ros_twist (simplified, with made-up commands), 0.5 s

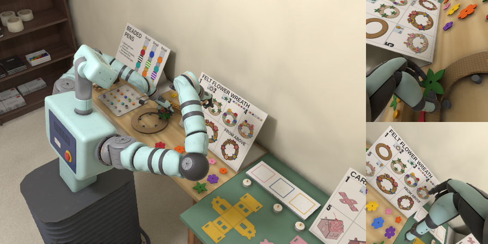R 436 -282 360, 0 0 -100, 100 0 0, 61, tips 13 -11 103, 13 89 104, 5 37 63. L 539 102 27, 4 -6 -100, -58 81 -7, 18, tips 13 -17 90, 14 -58 92, 5 -36 60. Base. Camera -309 -1053 1253, 48 57 -66, 77 -64 0

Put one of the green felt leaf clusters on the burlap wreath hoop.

right_twist: {linear: {x: 0.000, y: 0.000, z: 0.000}, angular: {x: 0.00, y: 0.00, z: 0.00}}
right_gripper: {position: 0.061}
right_thumb: {thumb_x: 0.000, thumb_y: 0.000, thumb_z: 0.000}
right_index: {index_x: 0.000, index_y: 0.000, index_z: 0.000}
right_middle: {middle_x: 0.000, middle_y: 0.000, middle_z: 0.000}
left_twist: {linear: {x: -0.003, y: -0.001, z: -0.031}, angular: {x: 0.01, y: 0.00, z: -0.01}}
left_gripper: {position: 0.016}
left_thumb: {thumb_x: 0.000, thumb_y: 0.000, thumb_z: 0.000}
left_index: {index_x: 0.000, index_y: 0.000, index_z: 0.000}
left_middle: {middle_x: 0.000, middle_y: 0.000, middle_z: 0.000}
cmd_vel: {linear: {x: 0.000, y: 0.000}, angular: {z: 0.000}}
